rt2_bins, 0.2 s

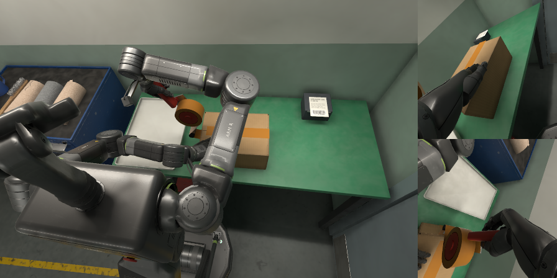R 431 -8 342, 25 -55 -80, 39 81 -43, 13, tips 12 28 124, 22 57 125, 4 56 123, -13 25 96, -14 29 78. L 291 -172 111, 7 -7 -100, -72 69 -10, 29, tips 55 -104 74, 26 -142 98, 5 -154 101, -17 -144 99, -40 -123 85. Base. Camera -105 -325 945, 51 18 -84, 16 -98 -12

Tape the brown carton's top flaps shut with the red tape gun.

0 127 154 111 92 128 127 255 128 128 128 128 128 128 128 128 128 128 128 128 128 128 128 128 128 128 128 128 128 217 128 128 128 128 127 126 128 128 128 128 128 128 128 128 128 128 128 128
